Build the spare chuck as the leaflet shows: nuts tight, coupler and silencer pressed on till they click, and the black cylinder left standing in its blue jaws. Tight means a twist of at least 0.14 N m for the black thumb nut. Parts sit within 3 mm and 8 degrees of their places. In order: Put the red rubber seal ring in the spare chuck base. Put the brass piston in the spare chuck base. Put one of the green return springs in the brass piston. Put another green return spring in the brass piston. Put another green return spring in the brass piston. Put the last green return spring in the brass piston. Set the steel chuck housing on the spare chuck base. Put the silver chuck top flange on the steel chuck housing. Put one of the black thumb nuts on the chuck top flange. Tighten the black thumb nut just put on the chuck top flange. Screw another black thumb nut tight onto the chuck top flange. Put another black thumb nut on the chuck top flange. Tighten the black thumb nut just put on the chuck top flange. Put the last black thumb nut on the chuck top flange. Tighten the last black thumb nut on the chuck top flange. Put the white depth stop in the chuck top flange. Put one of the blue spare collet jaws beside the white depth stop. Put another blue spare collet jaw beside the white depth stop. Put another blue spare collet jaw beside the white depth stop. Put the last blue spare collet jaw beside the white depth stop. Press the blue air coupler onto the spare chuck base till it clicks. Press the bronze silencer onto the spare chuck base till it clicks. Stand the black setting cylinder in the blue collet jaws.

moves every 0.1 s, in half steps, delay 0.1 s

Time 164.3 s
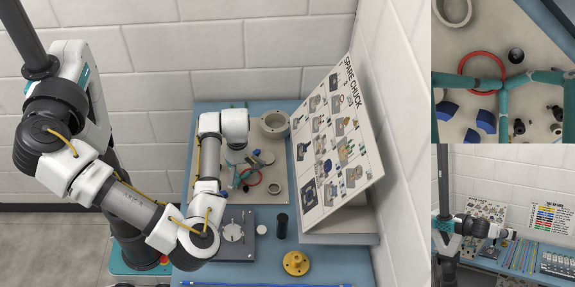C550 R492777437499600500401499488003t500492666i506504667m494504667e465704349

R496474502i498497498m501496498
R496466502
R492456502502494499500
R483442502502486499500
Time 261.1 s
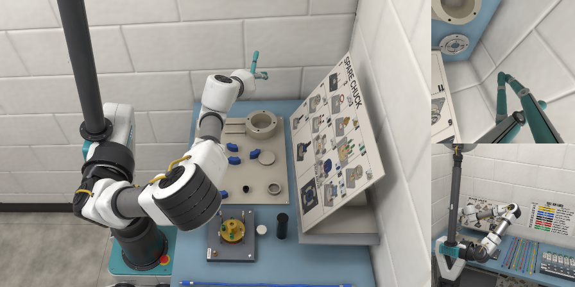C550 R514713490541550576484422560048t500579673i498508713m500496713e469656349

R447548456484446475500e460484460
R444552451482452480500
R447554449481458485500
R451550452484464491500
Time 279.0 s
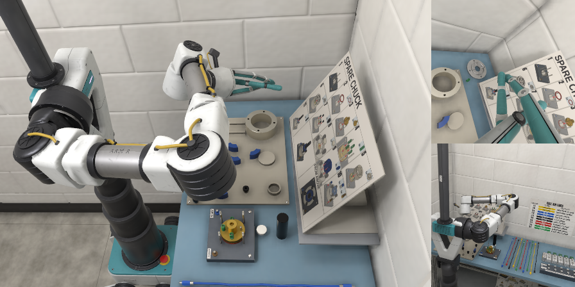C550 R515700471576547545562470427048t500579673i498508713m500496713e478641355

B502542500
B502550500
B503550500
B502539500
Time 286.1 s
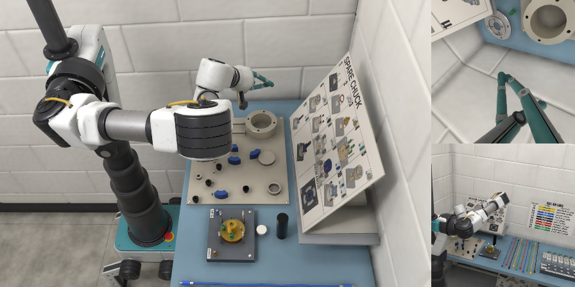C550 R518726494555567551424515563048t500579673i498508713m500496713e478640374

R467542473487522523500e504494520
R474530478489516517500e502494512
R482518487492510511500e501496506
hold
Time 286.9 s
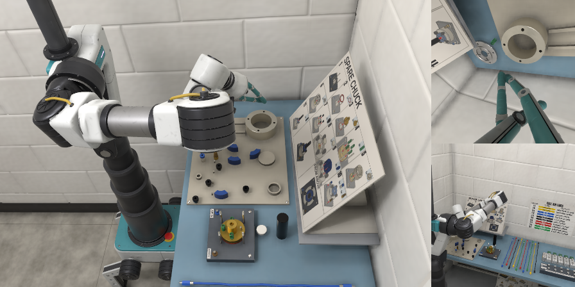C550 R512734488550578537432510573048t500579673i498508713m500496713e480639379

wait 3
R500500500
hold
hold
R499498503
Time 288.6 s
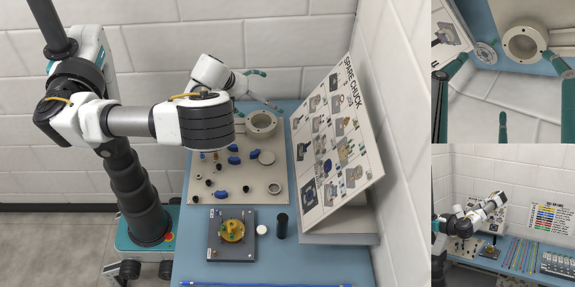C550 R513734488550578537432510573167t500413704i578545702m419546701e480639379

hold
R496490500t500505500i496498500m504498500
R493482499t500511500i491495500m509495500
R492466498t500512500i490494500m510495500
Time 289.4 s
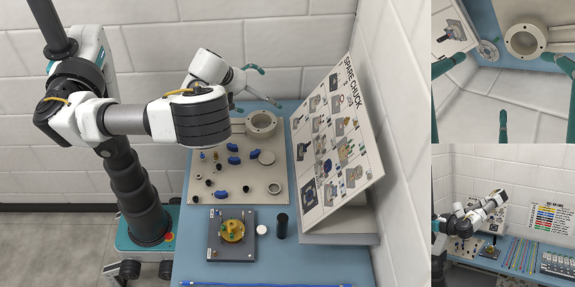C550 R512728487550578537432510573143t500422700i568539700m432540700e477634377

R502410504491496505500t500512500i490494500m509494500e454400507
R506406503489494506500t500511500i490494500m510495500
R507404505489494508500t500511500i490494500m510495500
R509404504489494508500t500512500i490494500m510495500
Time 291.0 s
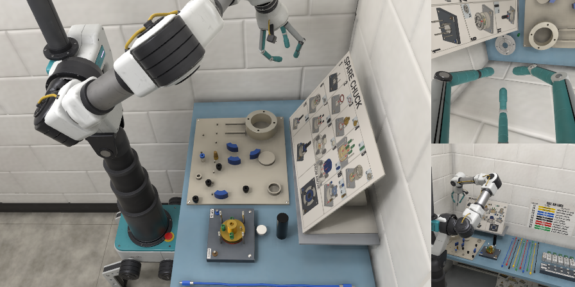C550 R533687487530592523420512559040t500475699i523513699m477513699e467607391

R507510510495498503500
R499522510495498503500
R498534508493496504500
R499550507492494507500
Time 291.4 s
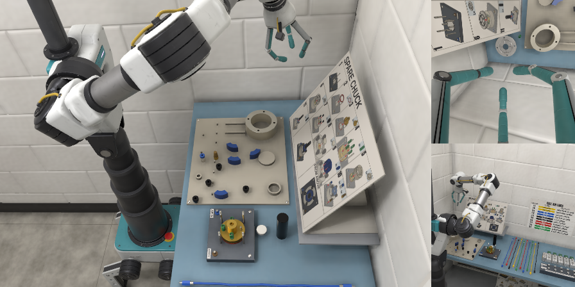C550 R535689488528594521419511557041t500473699i523514700m477513700e469608395

R501562506490492507500
R503574505490492510500e529536528
R503582505488492511500e530540534
R504586507488492511500e531546536
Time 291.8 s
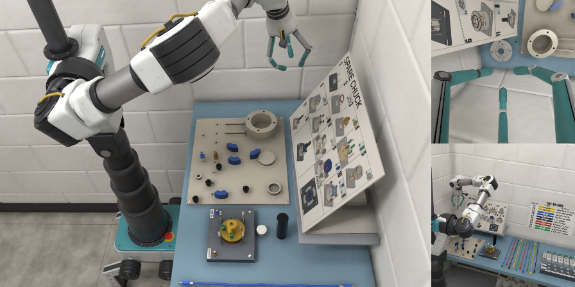C550 R536699489523596517416511553041t500473699i523514700m477513700e473613398

R504590507488490511500e533552535
R505590504488490511500e533556535
R505590504490490510500e531556536
R505590504490490510500e528560535
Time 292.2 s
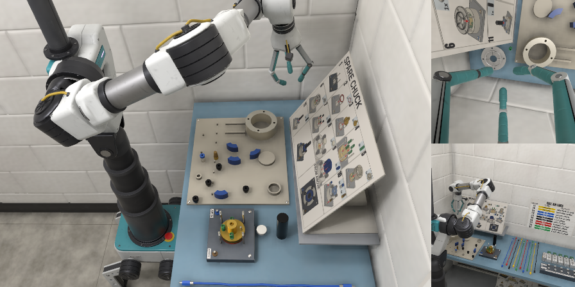C550 R536714489515598511413508548041t500473699i523514700m477513700e478621405

R505590504490490510500e526562536
R505590504490492510500e525564537
R505592504491492509500e523564538
R505590504493494508500e522566536
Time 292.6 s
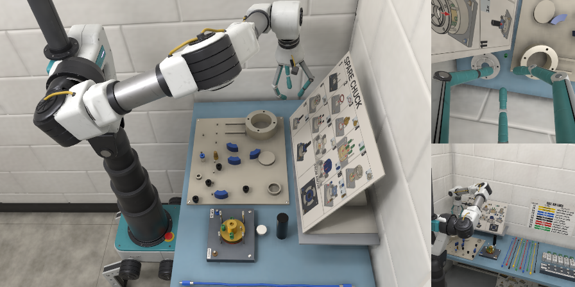C550 R537730489508600506410505542041t500473699i523514700m477513700e483631411

R505590504493494508500e518568533
R504584503495494507500e516562534
R502578504495494507500
R502564504
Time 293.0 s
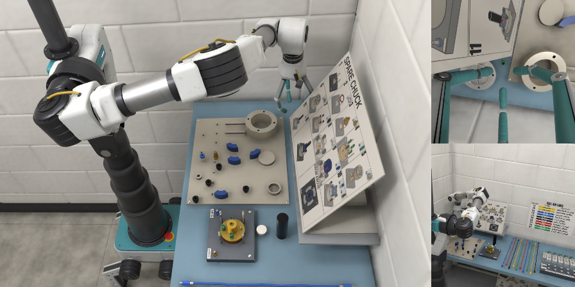C550 R538746489502600502408501539041t500473699i523514700m477513700e486641417

R499554503496498502500
R498540501
R496528502
hold
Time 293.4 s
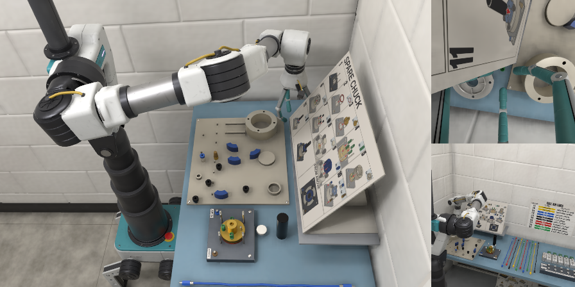C550 R538756489500600500407500537041t500473699i523514700m477513700e487648420

R499504503
hold
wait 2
R498508501499500498500t500505500i495497500m505497500
R496520502498500496500
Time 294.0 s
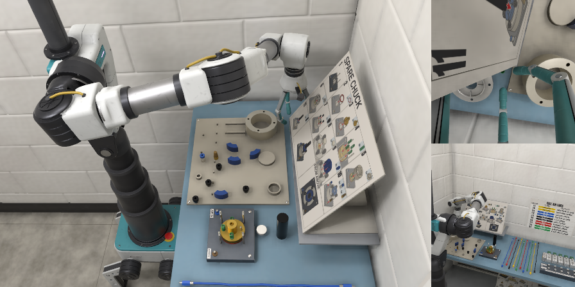C550 R538758489500600500407500537041t500473699i523514700m477513700e487650420

R496538502496500493500t500505500i495497500m505497500
R496546502495500491500t500504499i495497498m505497498e502518520
R496544502493500492500t500512496i485491494m516491494
R496534502t500501500i500500501m499500500
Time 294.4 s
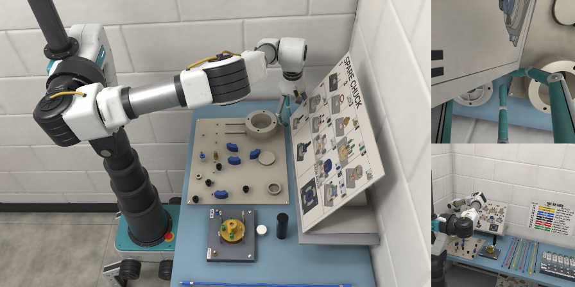C550 R538763489503600498407503537027t500480699i517510699m483509699e487652422

R496520502498500496500
Ri508504503
hold
hold
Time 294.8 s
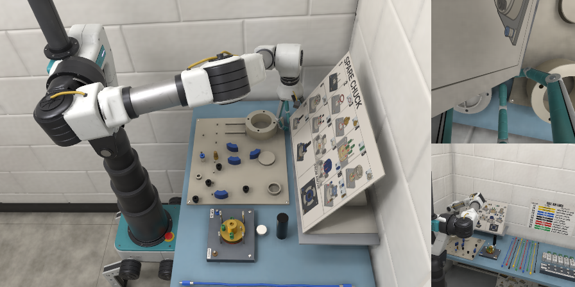C550 R538768489505600497407506537025t500481699i516509700m483509699e487653423

hold
Rt500504501i495498500m504498501
hold
Rt500505500i495498500m505498500
Rt500506500i495497500m506497500
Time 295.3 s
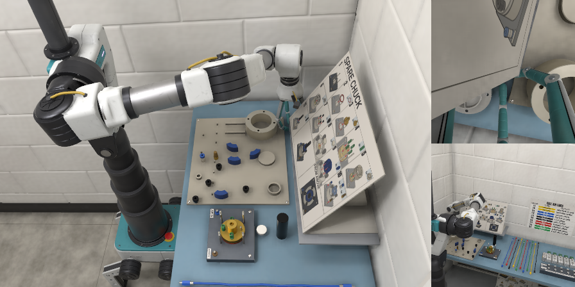C550 R538768489506600497407506537019t500484700i514508700m486508700e487653423

Rt500506500i495497500m505497500
Rt500506500i495497500m505497500
Rt500503498i497498498m504498498
Rt500506497i492495496m509495496
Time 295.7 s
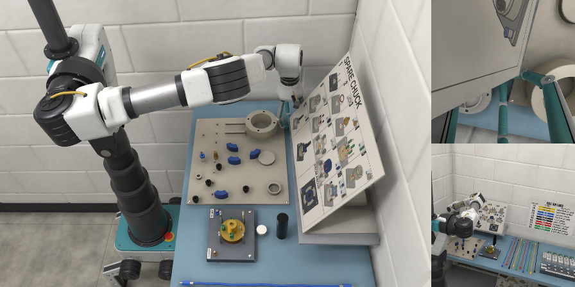C550 R538768489506600497407506537010t500489700i510506700m490506701e487653423

R498490501
R496476502
R494450501i492496497
R491424500499498498500e493450488
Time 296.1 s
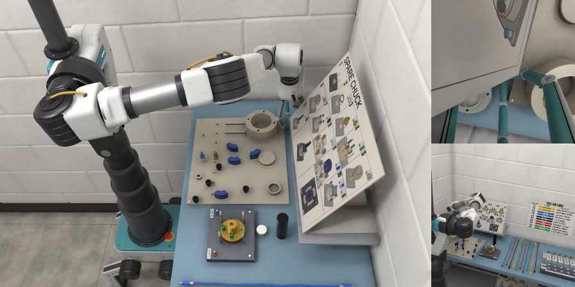C550 R538767489505600497407506537008t500490699i509505699m491505700e487653423

R487402498e491436484
R484390495500496500500e489430479
R482384492e486432471
R483376489499494503500e484434470
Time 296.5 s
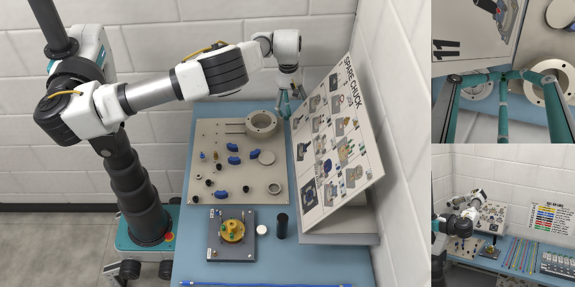C550 R537753488507600497407507536008t500490699i509505699m491505700e486642420

R486368483498494501500e480432468
R487364480498492501500e476432465
R485366467e473432455
R480372454500492500500e472434445
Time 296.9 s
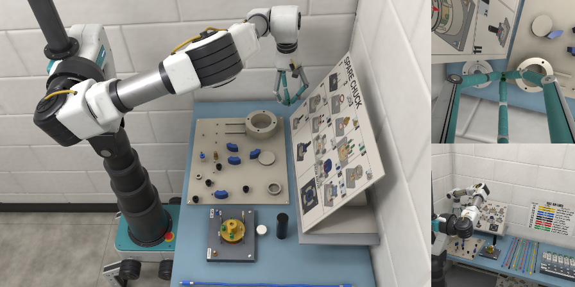C550 R535734486506600497406507534008t500490699i509505699m491505700e483630414

R474386435501492502500e469440426
R464408413499492503500e465448407
R456434394498492501500e461458391
R449462382498492501500e458470382
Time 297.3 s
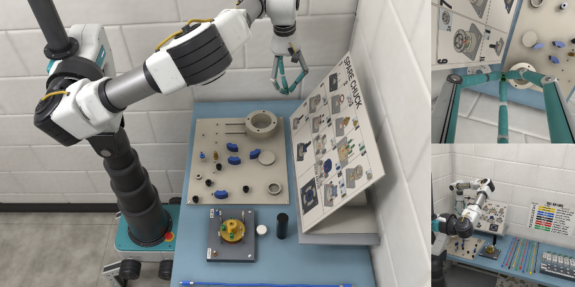C550 R531712475506600497404507529008t500490699i509505699m491505700e477619402

R446482377498492501500e453480375
R443494374499492503500e451492376
R443498374499490503500e445498378
R441498375498490501500e438504379
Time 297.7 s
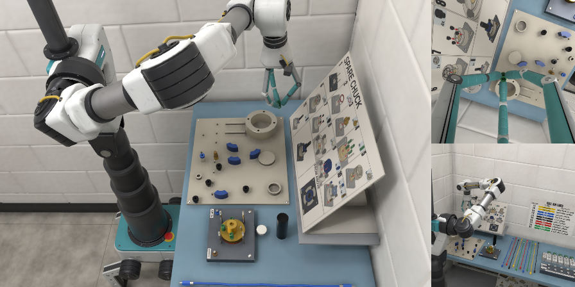C550 R522707454507600498403507524008t500490699i509505699m491505700e469614381

R442498377498490501500e432510380
R440498378498492501500e427516383
R440498378498492501500e421522384
R439498376498492501500e414528388
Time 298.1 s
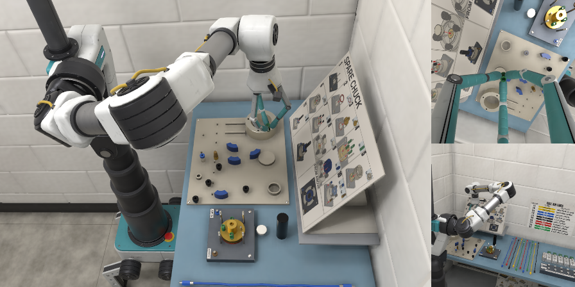C550 R513707433507600498402507519008t500490699i509505699m491505700e457615360

R440504378498490501500e410538389
R441514379498490501500e407548396
R443536387498492501500e413564404
R449562398498492501500e422574415
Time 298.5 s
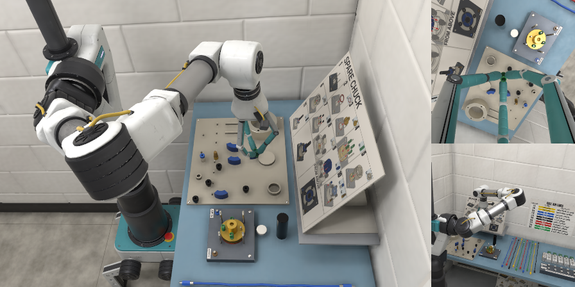C550 R503708412507600498401507513008t500490699i509505699m491505700e442620341

R457588416498492501500e439592426
R466608434498492501500e455600438
R473622451498494501500e471608450
R478626460500494500500e474602462
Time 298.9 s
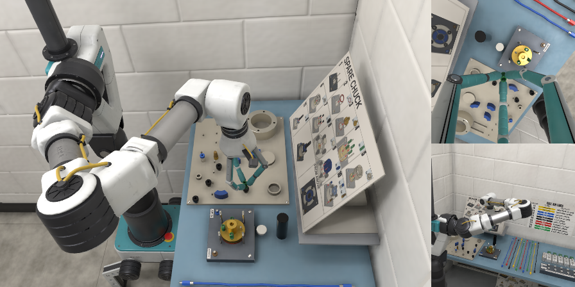C550 R495721396507600499401507508008t500490699i509505699m491505700e431634329

R479622466e473594467
R482612471499496498500e479582477
R487592480e485564485
R492570489
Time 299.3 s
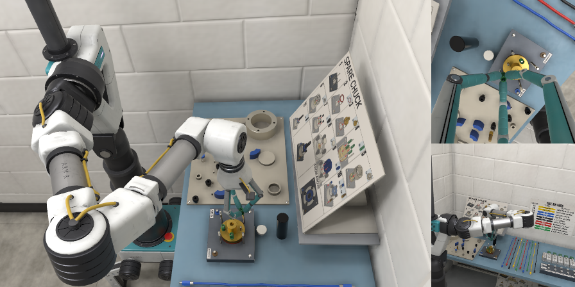C550 R492742389506600499400506506008t500490699i509505699m491505700e428650323

R495544496
R497522499t500505499i491497497m509496497
hold
hold
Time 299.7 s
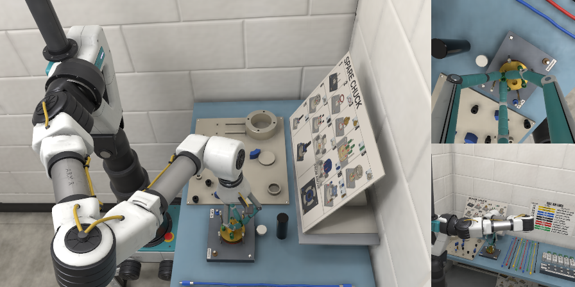C550 R491752387507600498400507505008t500490699i509506699m491505700e428655322

hold
hold
R499498503498500505500
R500500504498500508500
R500502504
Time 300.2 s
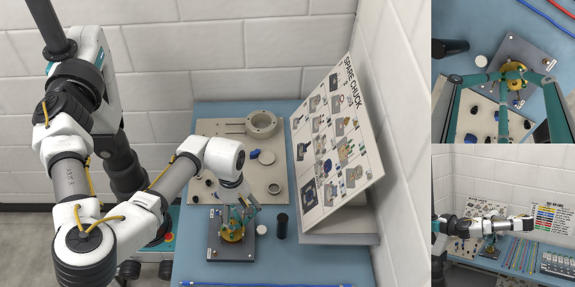C550 R491753387505600498400506505008t500490700i509506699m491506700e428655322

R498508505
R496510502i493495497
R498510501
R499510503
